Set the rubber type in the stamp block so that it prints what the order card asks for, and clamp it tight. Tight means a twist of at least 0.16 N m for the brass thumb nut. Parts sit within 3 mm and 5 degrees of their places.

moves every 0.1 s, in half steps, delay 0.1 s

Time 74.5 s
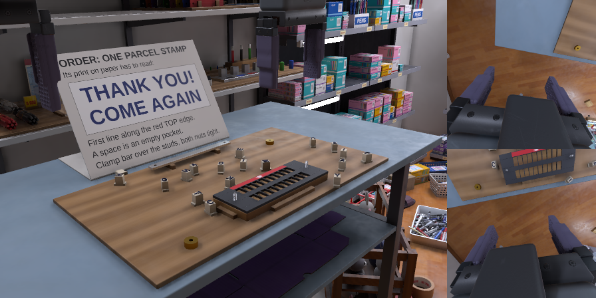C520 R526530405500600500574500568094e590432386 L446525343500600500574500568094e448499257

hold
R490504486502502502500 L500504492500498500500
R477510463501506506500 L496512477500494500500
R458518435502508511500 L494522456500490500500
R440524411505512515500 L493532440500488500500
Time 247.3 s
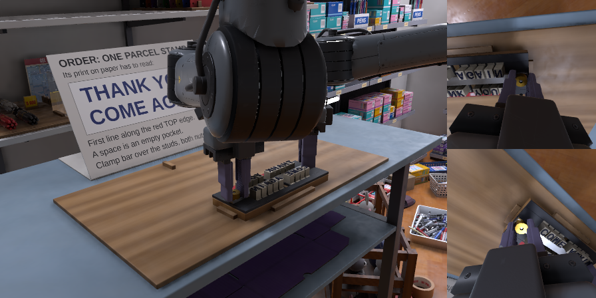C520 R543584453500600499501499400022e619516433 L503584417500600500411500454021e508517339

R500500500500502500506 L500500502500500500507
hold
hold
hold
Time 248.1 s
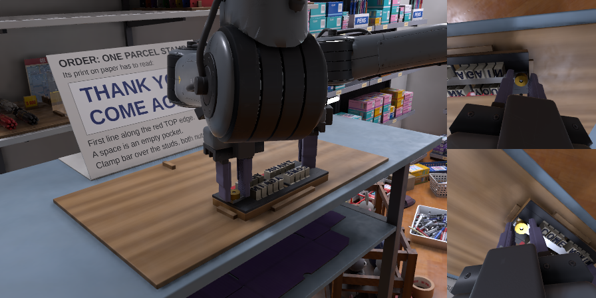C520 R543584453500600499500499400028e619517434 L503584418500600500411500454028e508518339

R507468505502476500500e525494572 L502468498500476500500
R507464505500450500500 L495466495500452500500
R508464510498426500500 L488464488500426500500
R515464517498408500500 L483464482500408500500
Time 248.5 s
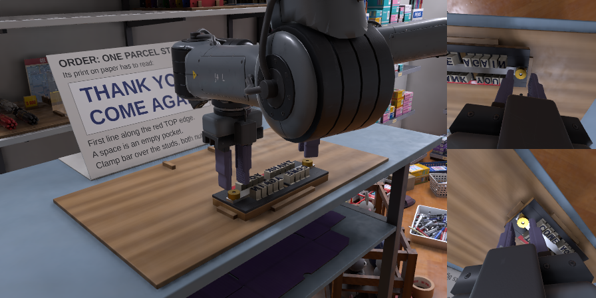C520 R543577454500600501519501402028e624515449 L503577417500600500421500438028e523516339

R526464521498400500500 L476464475500400500500
R531466528500398500500 L469466472500398502500
R531470530500398500500 L467470469500398502500
R531474530500402500500 L467472469500402500500
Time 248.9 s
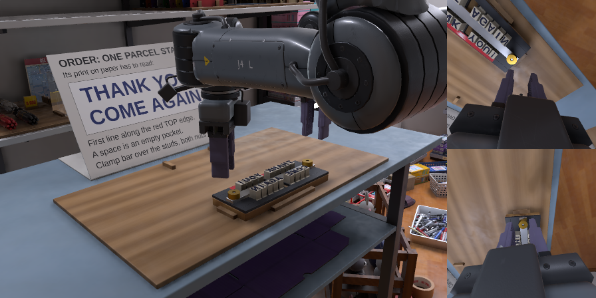C520 R548569459500600500581500441028e633512451 L498569412500600500485500401028e534513335

R527476528500410500500 L471476472500412500500
R524480525500422500500 L476480477498424500500
R517488518500440500500 L483486484498440502500
R510494510500458500500 L490492490500458502500
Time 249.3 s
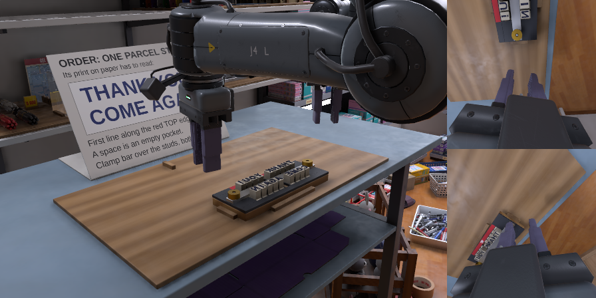C520 R554564465500600500600500506028e639509444 L491564406501600500551500414028e540511333

R505498505500478500500 L495498493500478500500
hold
L500500502
R500500500500500500500
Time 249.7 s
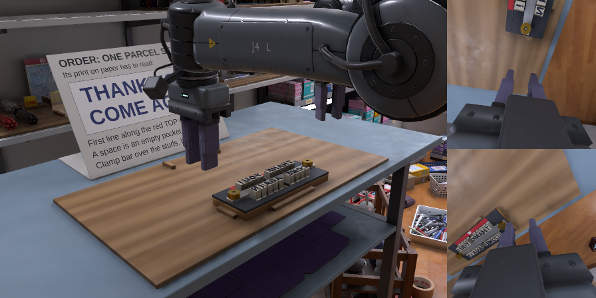C520 R556563467500600500597500526028e639509441 L490563404501600500568500426028e540510332

hold
hold
hold
hold
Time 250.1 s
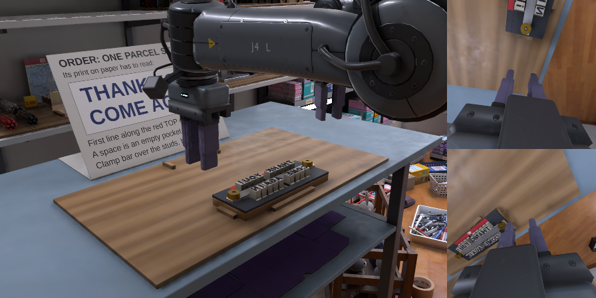C520 R556563467500600500597500526028e640509441 L490563404500600500567500426028e540510332

hold
hold
hold
hold
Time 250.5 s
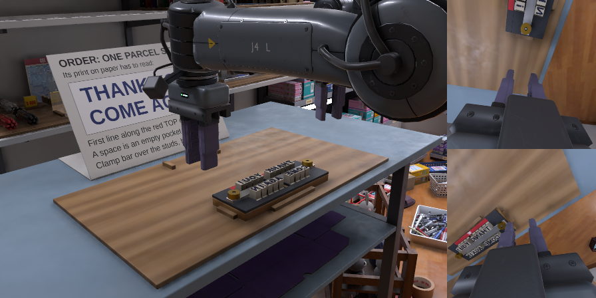C520 R556563467500600500597500526028e640509441 L490563404500600500567500426028e540510332

done
